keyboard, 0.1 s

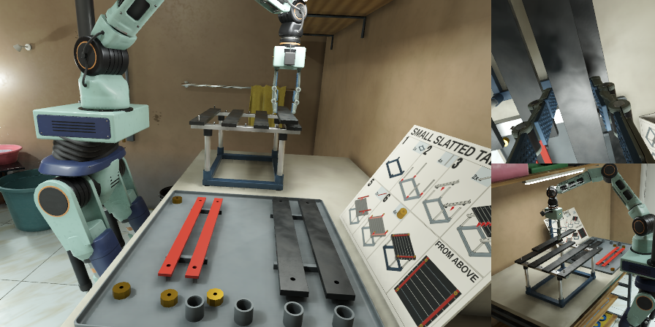R 132 93 998, 0 100 0, 100 0 -5, 46. Base. Camera 362, 1 28 96, 100 -5 0

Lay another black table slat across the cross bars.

> a3 w23 x11
